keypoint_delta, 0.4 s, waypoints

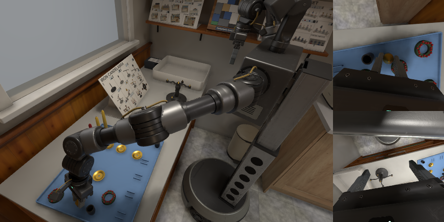R 352 304 802, 0 100 0, -38 0 -92, 110. L -289 717 278, -16 96 -21, -78 0 63, 29. Base. Camera 766, 5 64 77, 100 -8 0

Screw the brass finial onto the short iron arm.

R501500500499500501499500501 L569463640506501521468501515 B500500500
